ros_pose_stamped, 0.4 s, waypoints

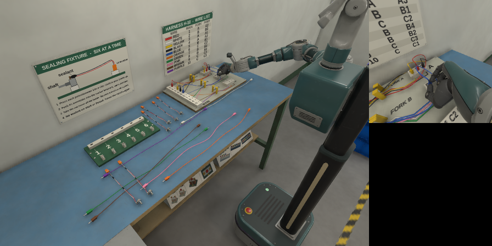R 723 -212 856, 57 42 -70, 62 -79 3, 0, tips 17 36 106, 19 57 108, 6 45 62, -10 43 55, -23 42 51. Base. Camera -135 905 1608, 55 -52 -65, -69 -72 -1
pose: {position: {x: 0.7228, y: -0.2122, z: 0.8557}, orientation: {x: -0.871, y: -0.307, z: -0.369, w: 0.110}}
gripper: {position: 0.0000}
thumb: {thumb_x: 0.0173, thumb_y: 0.0363, thumb_z: 0.1058}
index: {index_x: 0.0186, index_y: 0.0569, index_z: 0.1084}
middle: {middle_x: 0.0062, middle_y: 0.0454, middle_z: 0.0623}
ring: {ring_x: -0.0101, ring_y: 0.0431, ring_z: 0.0552}
little: {little_x: -0.0226, little_y: 0.0424, little_z: 0.0507}
base: {forward: 0.0000, left: 0.0000, turn_left: 0.000}

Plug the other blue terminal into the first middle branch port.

pose: {position: {x: 0.7224, y: -0.2115, z: 0.8530}, orientation: {x: -0.871, y: -0.306, z: -0.368, w: 0.111}}
gripper: {position: 0.0005}
thumb: {thumb_x: 0.0195, thumb_y: 0.0503, thumb_z: 0.0978}
index: {index_x: 0.0218, index_y: 0.0427, index_z: 0.0984}
middle: {middle_x: 0.0062, middle_y: 0.0453, middle_z: 0.0624}
ring: {ring_x: -0.0104, ring_y: 0.0436, ring_z: 0.0552}
little: {little_x: -0.0222, little_y: 0.0424, little_z: 0.0509}
base: {forward: -0.0001, left: -0.0001, turn_left: 0.000}
